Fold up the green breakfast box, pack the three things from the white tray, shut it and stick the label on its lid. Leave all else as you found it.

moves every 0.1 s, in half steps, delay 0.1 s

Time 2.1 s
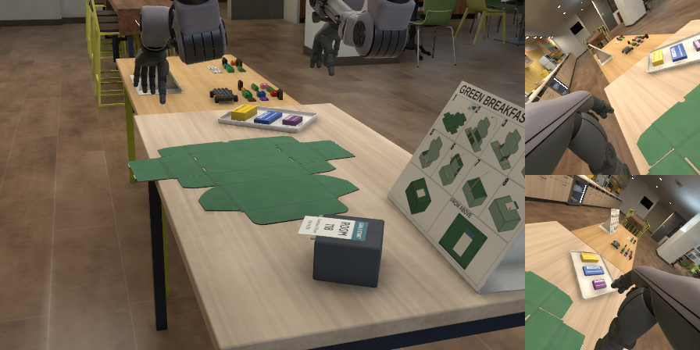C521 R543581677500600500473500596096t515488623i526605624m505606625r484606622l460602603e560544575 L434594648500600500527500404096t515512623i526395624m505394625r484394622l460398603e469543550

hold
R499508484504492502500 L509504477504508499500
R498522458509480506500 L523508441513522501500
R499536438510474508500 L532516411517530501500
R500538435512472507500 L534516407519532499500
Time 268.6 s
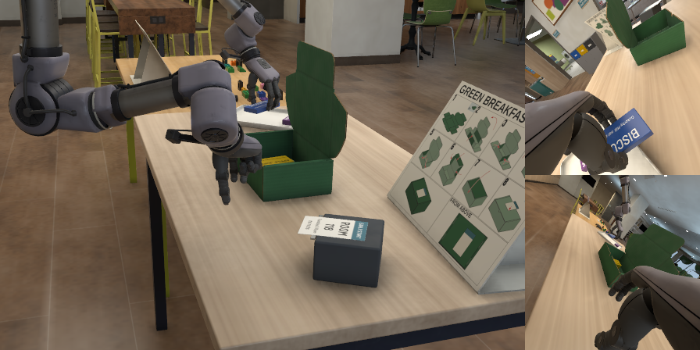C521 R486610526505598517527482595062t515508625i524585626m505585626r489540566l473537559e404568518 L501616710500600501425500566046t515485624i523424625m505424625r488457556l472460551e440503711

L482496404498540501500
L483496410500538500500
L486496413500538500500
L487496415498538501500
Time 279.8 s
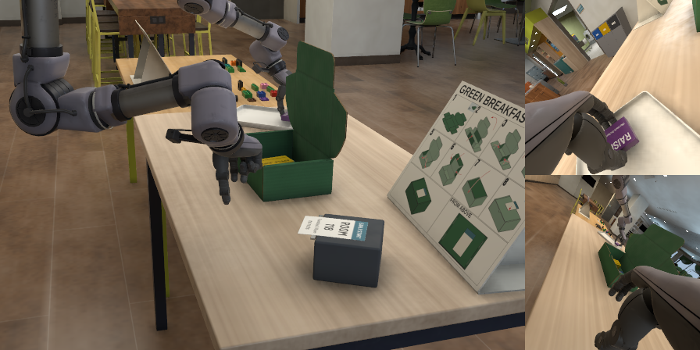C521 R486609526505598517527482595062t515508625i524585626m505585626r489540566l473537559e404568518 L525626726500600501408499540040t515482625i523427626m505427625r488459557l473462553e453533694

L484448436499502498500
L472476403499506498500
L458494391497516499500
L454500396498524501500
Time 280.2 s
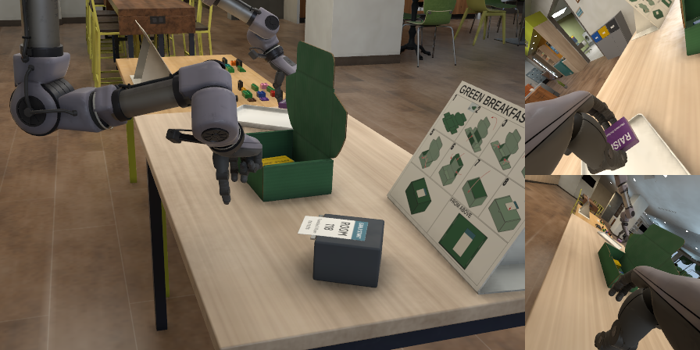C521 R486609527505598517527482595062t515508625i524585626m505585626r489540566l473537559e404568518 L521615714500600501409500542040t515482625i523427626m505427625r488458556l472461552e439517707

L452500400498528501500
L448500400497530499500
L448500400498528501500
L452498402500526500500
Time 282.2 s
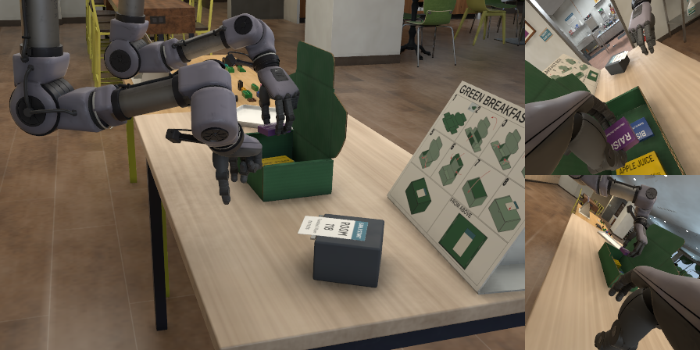C521 R486609527505598517527483595062t515508625i524585626m505585626r489540566l473537559e404568518 L509604604500600500449500586040t515482625i523427626m505427625r488457555l472460551e420568629

L515578468500514500500
L504592492
L497572502
L498542504
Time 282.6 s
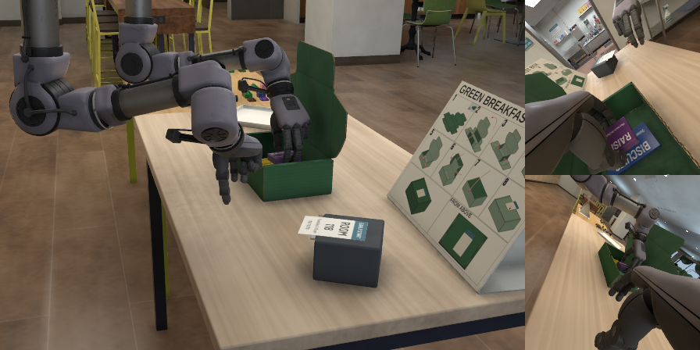C521 R486609527505598517527483595062t515508625i524585626m505585626r489540566l473537559e404568518 L513620595499600500460499592040t515482625i523427626m505427625r488457555l472460551e427568621

L499528503
L500522500
L498514501
hold
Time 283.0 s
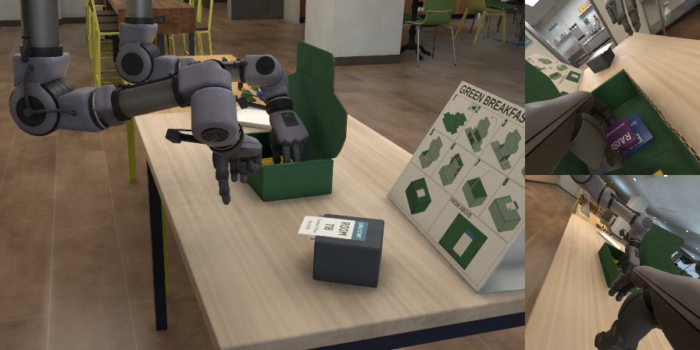C521 R486609527505598517527482595062t515508625i524585626m505585626r489540566l473537559e404568518 L513627595500600500460500592040t515482625i523427626m505427625r488457555l472460551e427568622

hold
Lt502486498i500506499
Lt501493499i500503499m500503499
Lt500501500i500500501m500500501
Li500499500m500499500
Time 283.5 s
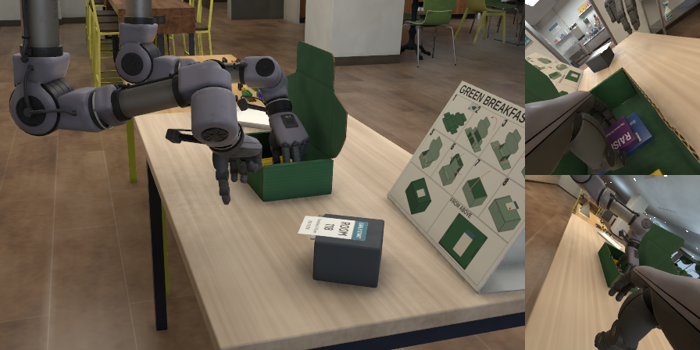C521 R486609527505598517527482595062t515508625i524585626m505585626r489540566l473537559e404568518 L513628596500600500460500591042t515483625i523426626m505426626r488457555l472460551e427568622

Lt500501500
L500500500i500499499m500499499
Lt500501500i500498500m500498500
Lt500505500i501495500m500495500r500501501l500500501
Lt500507500i501492500m500492500r500501505l500501504
Li501493500m500492500r500503506
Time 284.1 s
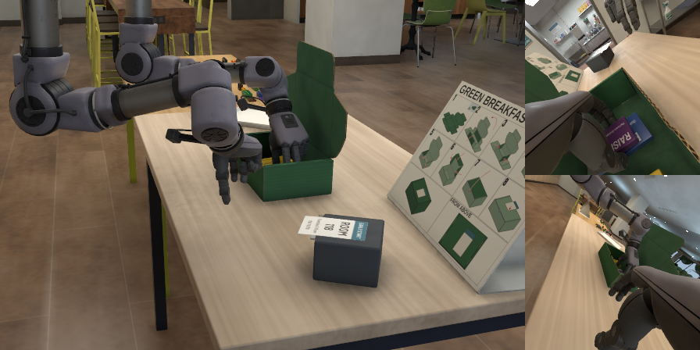C521 R486609527505598517527482595062t515508625i524585626m505585626r489540566l473537559e404568518 L513628596500600500460500591050t515487625i523422626m505422625r488458556l472460551e427568622

Lr500502507l500501504
Lm500498500r500501505l500501504
Lr500500504l500501504
L500492500l500501503
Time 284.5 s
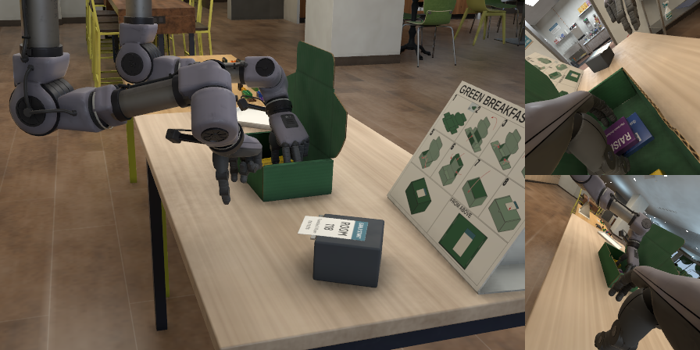C521 R486609527505598517527482595062t515508625i524585626m505585626r489540566l473537559e404568518 L513628596500600500460500591060t515491625i524416626m505416625r489460564l473462557e427568622

L500478500l500501502
L500464500t500499500m500501500
L500452500t500495500i500502500m500503500r500500499l500500499
L500440500t500499500i500501500m500501500r500500501l500500501
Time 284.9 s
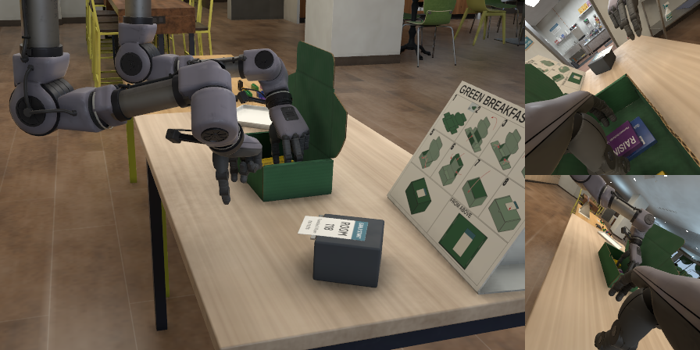C521 R486609527505598517527482595062t515508625i524585626m505585626r489540566l473537559e404568518 L513622596500600500460500591060t515491625i524416626m505416625r489460566l473463559e426568622

L500432500t500498500i500501500m500501500r500500501l500500501
L500444500t500501500l500500501
L502476499
L500496500
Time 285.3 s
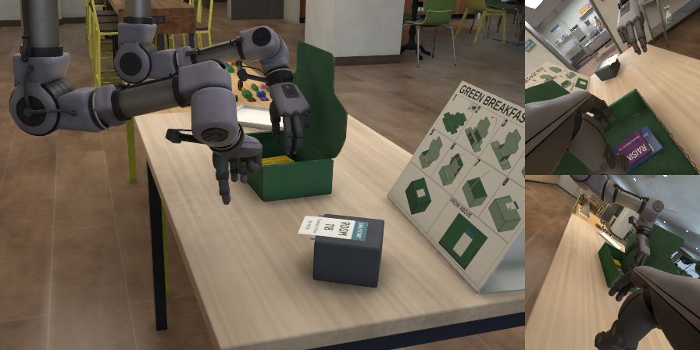C521 R486609527505598517527482595062t515508625i524585626m505585626r489540566l473537559e404568518 L513609596500600500460500591056t515489625i524417626m505417625r489460566l473462560e426568620

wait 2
Rt506503501i500504500m500501500
Rt533521498i502519497m500513501r500499509l500500502
Rt552546484i504535489m500538497r500511536l500502518
Rt546566466i505544480m500550489r496554553l495529542
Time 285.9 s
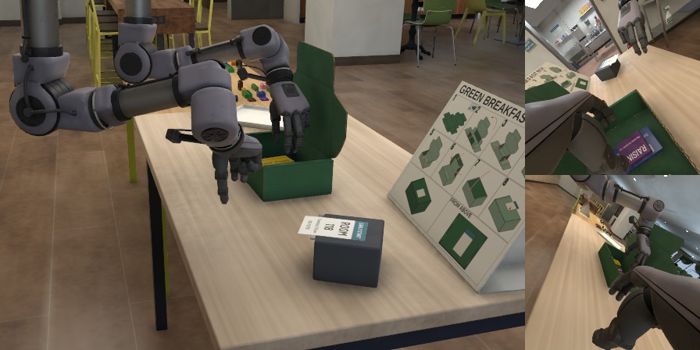C521 R486609527505598517527482595062t527513626i525592625m505589626r489539568l473537560e404568518 L513609596500600500460500591057t515489625i524417626m505418625r489460566l473462560e426568620

Rt512571455i504533480m500549477r492597526l487566535
Rt488551466i502520483m500529480r492591492l484579505
Rt484526483i501509490m500513488r495551476l489551487
Rt493507496i501506494m500505495
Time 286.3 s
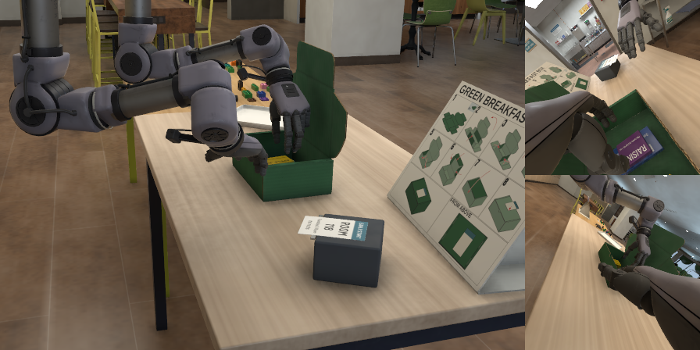C521 R486609527505598517527482595034t568594580i530638603m505648607r482628611l461599602e404568518 L513610596500600500460500591057t515489625i524417626m505418625r489460566l473462560e426568620

Rt494504498r500504496l498507493
R497502507504510499500i500501499l499505495 L492476496495496503500t500497500i500503500m500504500
R494506516513522498500 L479436490486488507500t500496500i500505500m500505500
R489510524518532498500 L473412484479484512500t500496500m500505500
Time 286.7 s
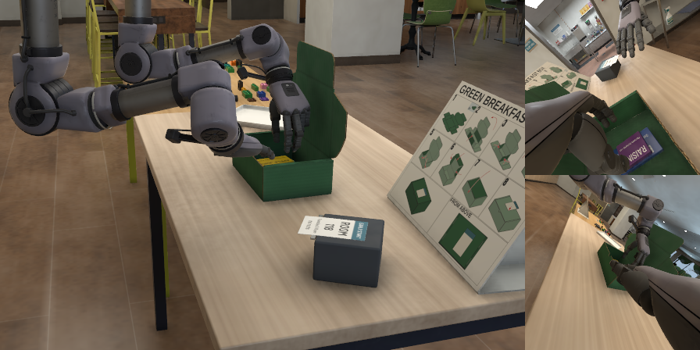C521 R486609527506598518529481594031t557603575i530644597m505654602r480644598l456621587e403568518 L512607595499600499459501591056t515489625i524418626m505418625r489460566l473462560e426568620

R488510525517534496500 L478408478478484514500t500496500i500505500m500505500
R490508528517534496500 L491406475478482514500t500496500i500504500
R491508526518534495500 L499404469476482514500t500496500
R489510527519532497500 L507410467474482515500t500496499i500503499m500502499r500500499l500500499
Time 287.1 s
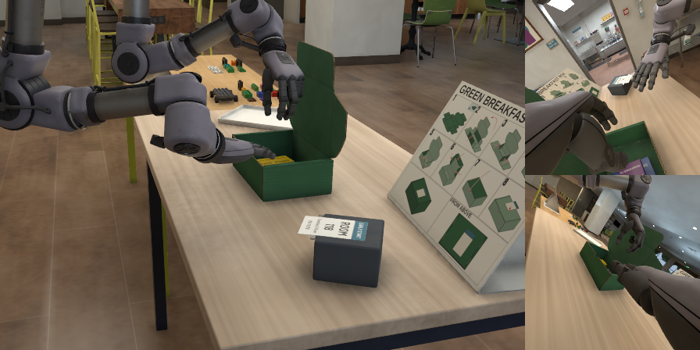C521 R484611533514595528551469580030t556604575i530643597m505654602r480645598l456622586e391566521 L508587590491598482446510584044t515484625i523424626m505425625r489460566l473462560e425568620

R489510527518532498500 L516412466474482515500t500499500i500501500m500501500
R491508526517534496500 L524416464474482515500m500499500
R489508527517534496500 L530420466474480515500m500499500
R492508520512524497500 L535428469474480515500r500500501
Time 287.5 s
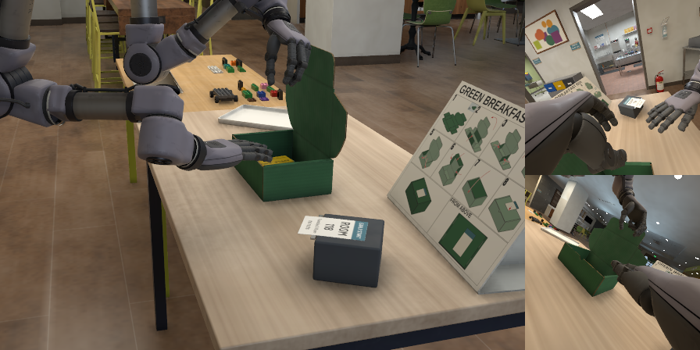C521 R482613539524590536568458560030t556604575i530643597m505654602r480645598l456622586e381563527 L510567582484591462434519573040t515481624i523426625m505426625r489460566l473462559e434568617

R497504509506510498500 L540432471474480515500t500499500
L544440476474482515500
R501500497500500500500 L547446481474482515500
L548454492474480515500
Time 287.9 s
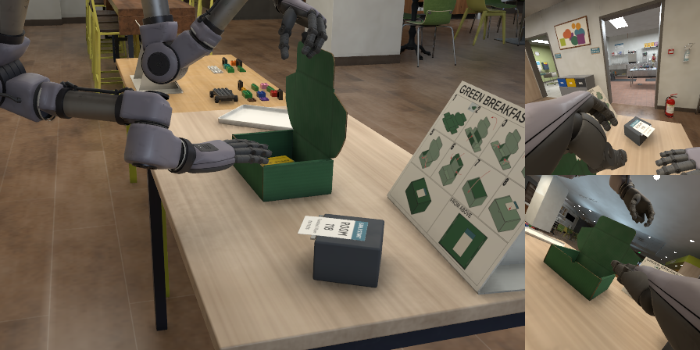C521 R481614542530587539574453549030t556604575i530643597m505654602r480645598l456622586e377560532 L519552575481580443422523558040t515481625i523426626m505426625r489460566l473462559e444567616

L548462499476480514500
L547470509476480514500
L544480519476480514500
L541488533474480515500
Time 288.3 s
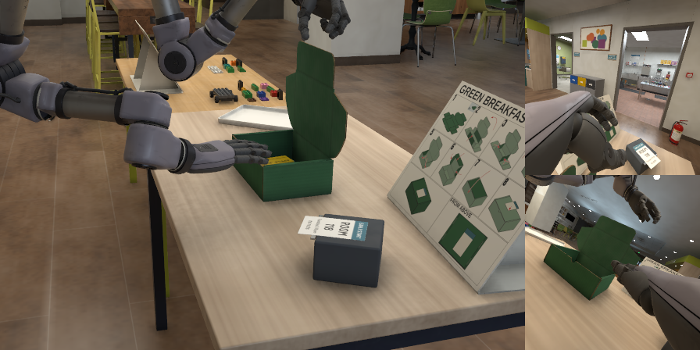C521 R481614542530587539574453549030t556604575i530643597m505654602r480645598l456622586e377560531 L530542574482566427412522541040t515481625i523426626m505425625r489460566l473462559e452567625

L539496544474480515500
L527502537481484511500
L509502518491492504500
hold
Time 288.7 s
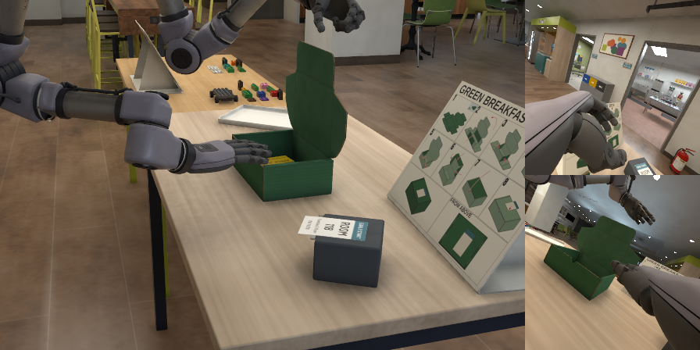C521 R481614542530587539574453549030t556604575i530643597m505654602r480645598l456622586e377560531 L538540581487550415405519525040t515481625i523426626m505425625r489460566l473462559e453565643

hold
hold
hold
hold
R503500501
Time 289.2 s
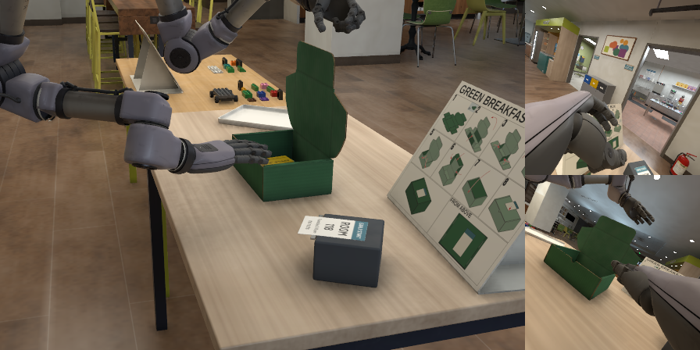C521 R481614542530587539574453549030t556604575i530643597m505654602r480645598l456622586e377560531 L538540581488549414405519524040t515481625i523426626m505425625r489460566l473462559e452565644

hold
hold
hold
B501500501
B501499508
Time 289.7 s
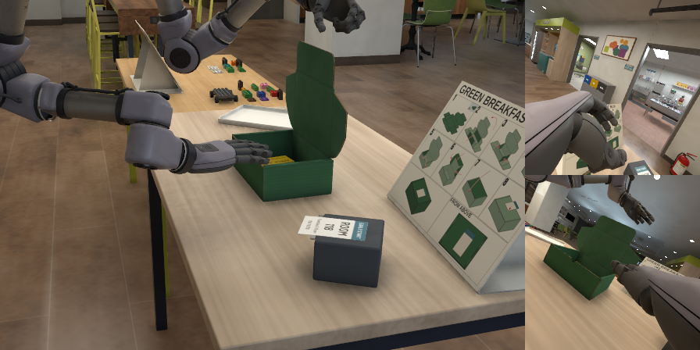C521 R482614542529587539574453549030t556604575i530643597m505654602r480645598l456622586e377561531 L538540581488549414405519524040t515481625i523426626m505425625r489460566l473462559e452565644

B500498521
L500500500 B500498535
B501497547
B502496558
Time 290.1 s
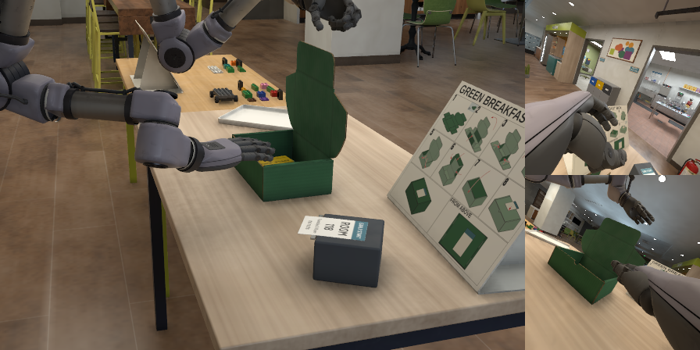C521 R484614546526587541570454555030t556604575i530643597m505654602r480645598l456622586e380561529 L537540590494549413403519517040t515481625i523426626m505425625r489460566l473462559e448565645

B502495567
B501495571
R498500501 B501495572
B502495571
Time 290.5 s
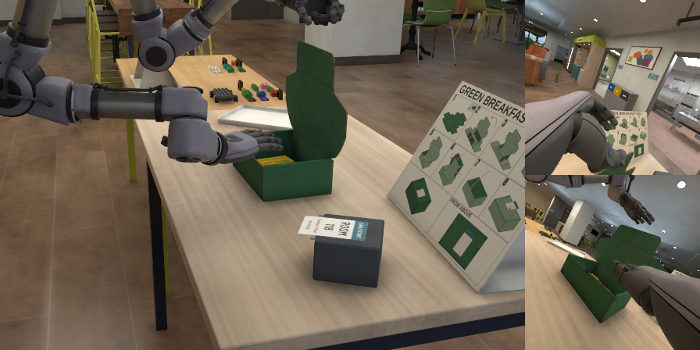C521 R489614560517587545557454568030t556604575i530643597m505654602r480645598l456622586e390561521 L532540613512549414402519496040t515481625i523426626m505425625r489460566l473462559e434565649

B502495568
B501496563
B501496555
B501497544
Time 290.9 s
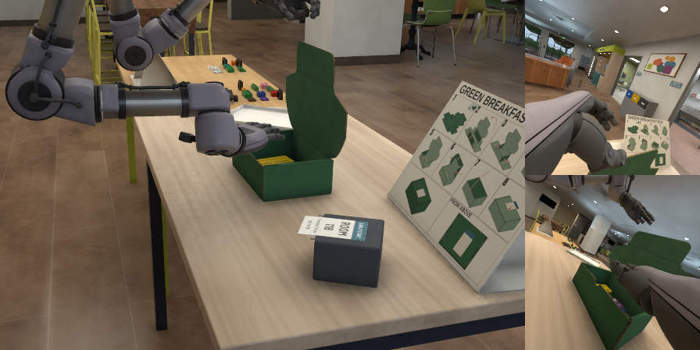C521 R490614573508587548542454578030t556604575i530643597m505654602r480645598l456622586e402561516 L522540634530549418405519477040t515481625i523426626m505425625r489460566l473462559e418565650

B501498530
B500499516
hold
hold
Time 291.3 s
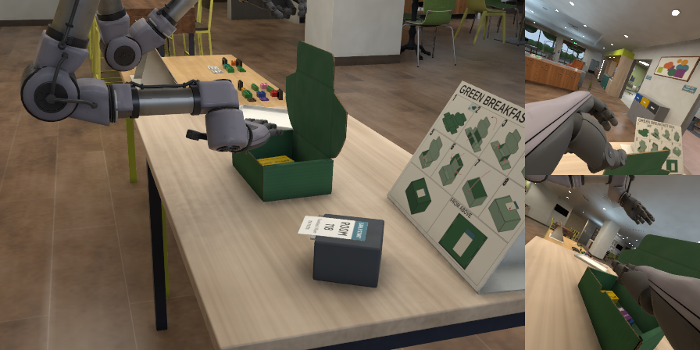C521 R490614579504587548536453581030t556604575i530643597m505654602r480645598l456622586e408561514 L516540642536549421407519469040t515481625i523426626m505425625r489460566l473462559e410565649

hold
hold
hold
R503540498 L504542499
R506576498500502500500 L509582499
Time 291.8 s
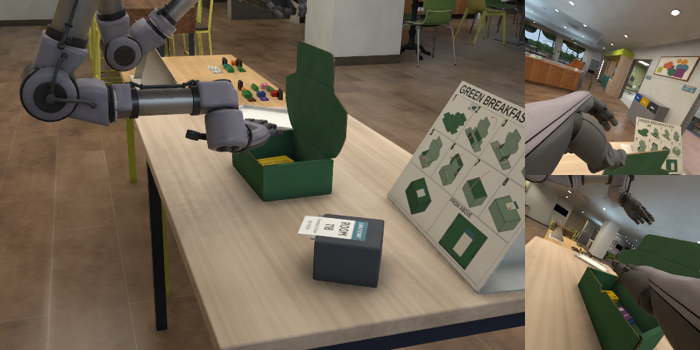C521 R490614578504587548536453581030t556604575i530643597m505654602r480645598l456622586e408561514 L517540642536549421407519469040t515481625i523426626m505425625r489460566l473462559e411565649

R505572497 L513580487498502501500
R502552499 L513558477
R500536500 L515538468
R500528500 L518530462
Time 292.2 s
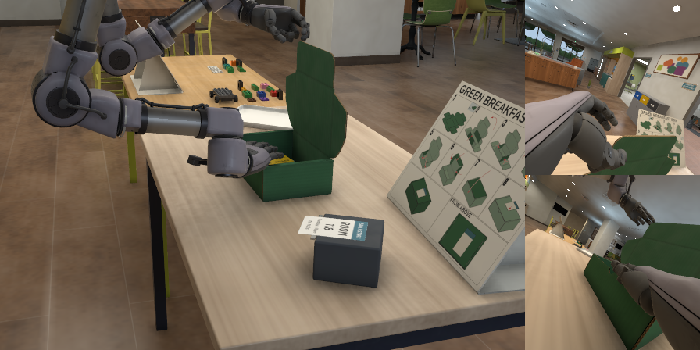C521 R491629578504587549536453581030t556604575i530643597m505654602r480645598l456622586e414563512 L519556639535549420406518470040t515481625i523426626m505425625r489460566l473462559e409567640

R500524500 L518526459
R496528498 L516522463
R494526499 L509514477
R490524499
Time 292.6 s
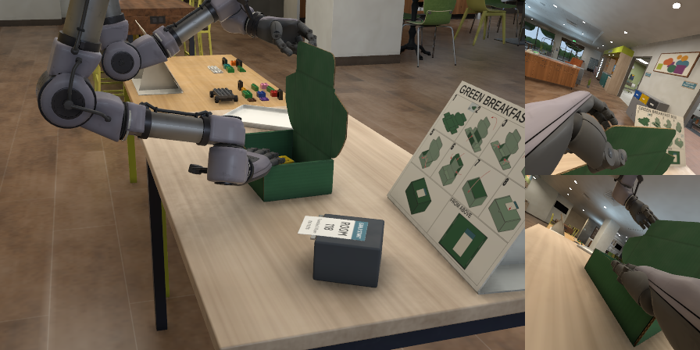C521 R492632578508587548535453581030t556604575i530644596m505654602r480645598l455623584e415563512 L523562631535549420406518470040t515481625i523426626m505425625r489460566l473462559e414568626

Ri500499501 L498500501
Rl501498503
Ri500498502 L497500499
Rl501497504
Rl501497503
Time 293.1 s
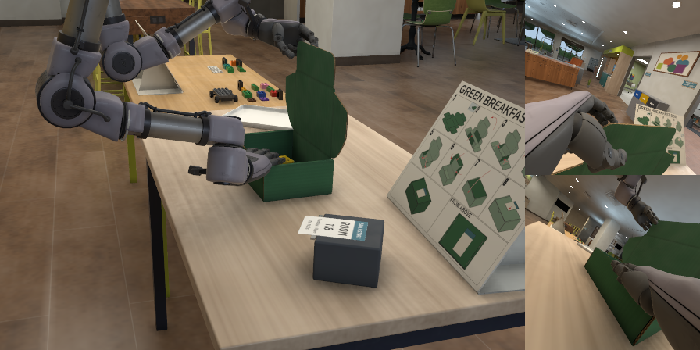C521 R493632578510588547534453581030t556604575i530643597m505654602r480645598l455623584e415563513 L524562630535549420406518470040t515481625i523426626m505425625r489460566l473462559e414568625

Rl501497504 L496500501
Ri500499502l501497503
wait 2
Rl501498503 Lt500497500i500503500m500501501
Rl500499502 Lt500494500i499506500m500504501
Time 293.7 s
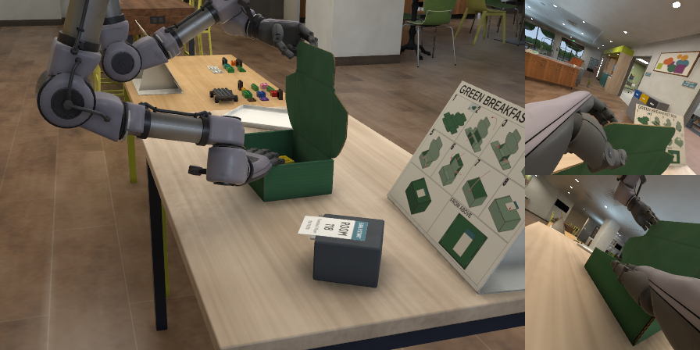C521 R493632578509588547534453581030t556604575i530645595m505654602r480645598l456621586e415563513 L523562630535549420406518470040t515481625i523426626m505425625r489460566l473462559e414568625

Lm500505500
Ri500497503 Lt500495500i499506500m500506500
Lt500495500i499506500m500506500
Lt500495500i499506500m500505500
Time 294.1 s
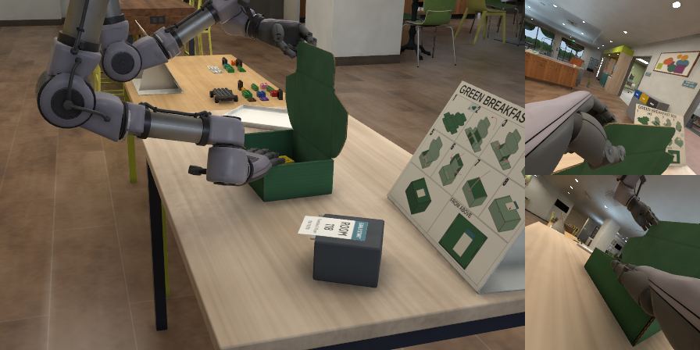C521 R493632578510588547534452581030t556604575i530644596m505654602r480645598l456622585e415563513 L523562630535549420406518470028t515475625i522432626m505431625r489460566l473462559e414568625

L497500499t500495500i499506500m500506500
Lt500495500i499506500m500506500
Lt500495500i499507500m500506500
Lt500495500i499507500m500506500
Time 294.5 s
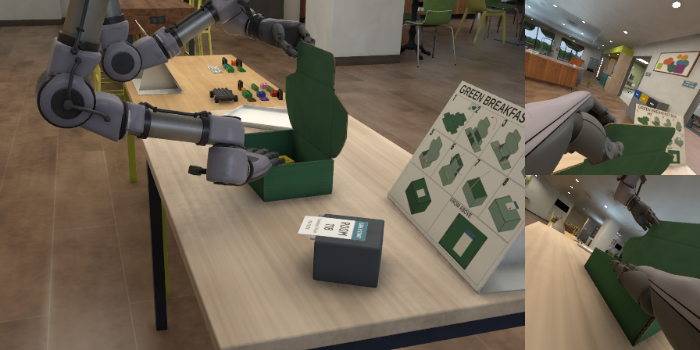C521 R493632578510588547534453581030t556604575i530643597m505654602r480645598l456622585e415563513 L523562630535549420406518470015t515469625i522440626m505438626r489460566l473462559e414568625

Rl501497503 Lt500495500i499507500m500506500
Lt500495500m500506500
Lt500494500i500504499m500506500
Lt500496498i500506498m500502498r500500499
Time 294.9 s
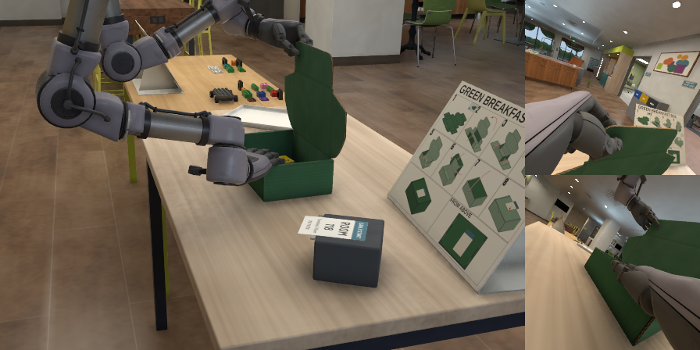C521 R493632578510588547534453581030t556604575i530643597m505654602r480645598l456621586e415563513 L523562630535549420406518470002t515463625i521446627m505446626r489460566l473462559e414568625

Rl501498503 Lt501490496i499509497m500503497r500500498l500500499
Lt502484493i499512495m500505496r500500497l500500497
Rl501498502 Lt502482493r500500497
Rl500498502 L498500501501500497500i499512495m500505498r500500497l500500498
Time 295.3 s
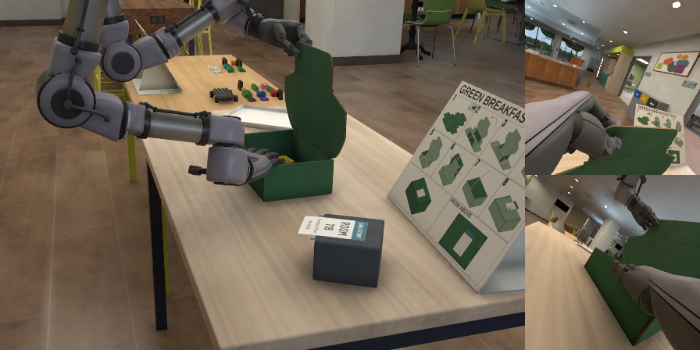C521 R493632578510588547534453581030t556604575i530643597m505654602r480645598l456622586e415563513 L523562630535549420406518470000t515462624i521448626m505449624r489460564l473462558e414568625

L498502501506500484500r500500497l500500498
L496502501510500472500r500500497l500500498
L496504501511500466500i499513495m500504498r500500497l500500498
L496506501512498463500
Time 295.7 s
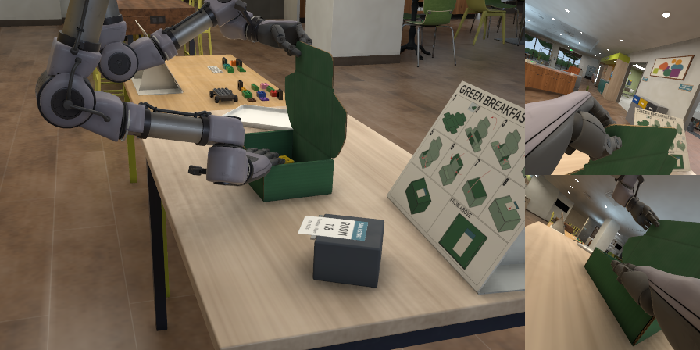C521 R493632578509588547534453581030t556604575i530643597m505654602r480645598l456622586e415563513 L523562630540548422409530471000t515461624i521447626m505450624r489460561l473462555e411568625

L496506501512498463500i499514495m500503499r500499497l500499498
L496506501512500463500
L494510499512500463500
L491514497512500463500t499483493m500501499r500499499l500499499
